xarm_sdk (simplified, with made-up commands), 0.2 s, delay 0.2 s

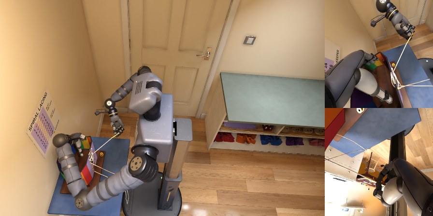R 270 -143 256, -27 96 10, -27 2 -96, 0, tips 18 37 106, 19 52 108, 6 43 67, -10 41 60, -21 40 55. L 437 -4 345, -27 13 -95, -13 98 17, 96, tips 15 12 123, 21 -105 125, 4 -104 125, -12 -106 122, -28 -99 105. Base. Camera 46 649 1600, -4 -61 -79, -100 -3 7
right.set_servo_cartesian([270.3, -143.2, 256.4, -84.3, 14.6, 17.4])
right.set_gripper_position(0)
right.move_thumb(18.0, 37.1, 106.2)
right.move_index(19.2, 52.3, 108.1)
right.move_middle(6.2, 43.5, 67.5)
right.move_ring(-9.6, 41.4, 60.4)
right.move_little(-21.1, 40.5, 54.9)
left.set_servo_cartesian([436.6, -4.1, 345.5, 170.1, -14.4, -169.6])
left.set_gripper_position(850)
left.move_thumb(15.0, 11.7, 123.2)
left.move_index(20.8, -104.9, 124.5)
left.move_middle(4.1, -104.3, 125.5)
left.move_ring(-12.3, -105.5, 121.8)
left.move_little(-27.5, -99.3, 105.0)
base.move(0.0, 0.0, 0.0)

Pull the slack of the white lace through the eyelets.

right.set_servo_cartesian([201.5, -211.5, 286.5, -94.9, 10.6, 18.3])
right.move_thumb(17.4, 39.5, 105.1)
right.move_index(19.5, 50.3, 106.9)
right.move_middle(6.1, 43.5, 68.2)
right.move_ring(-9.7, 41.4, 60.3)
right.move_little(-21.4, 40.6, 54.6)
left.set_servo_cartesian([424.1, -11.9, 349.0, 172.8, -14.0, -164.9])
left.set_gripper_position(558)
left.move_thumb(15.1, -8.4, 124.5)
left.move_index(20.7, -84.0, 125.8)
left.move_middle(4.1, -83.2, 125.4)
left.move_ring(-12.2, -85.6, 121.9)
left.move_little(-27.4, -76.7, 108.8)
base.move(-0.1, 0.0, 0.0)
